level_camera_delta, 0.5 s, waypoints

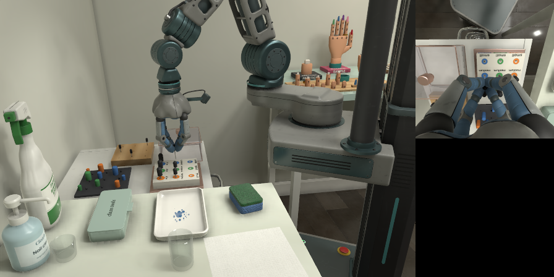R -112 394 874, 0 100 0, -64 0 -77, 5, tips 0 -10 158, 11 0 157, 0 14 158, -14 0 158. Base. Camera 485, -2 40 92, 100 4 0

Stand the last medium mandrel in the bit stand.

R500521500500500500495t500509496i491501495m498487493r514501492 B500500500
